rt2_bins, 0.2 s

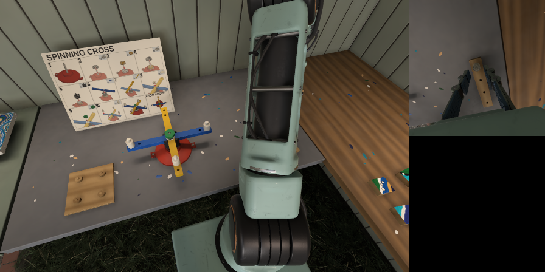R 478 -323 94, 0 0 -100, 1 -100 0, 40. Base. Camera -9 115 647, 57 -16 -81, -28 -96 0

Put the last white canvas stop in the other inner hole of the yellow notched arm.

0 127 129 117 128 128 128 182 128 128 128
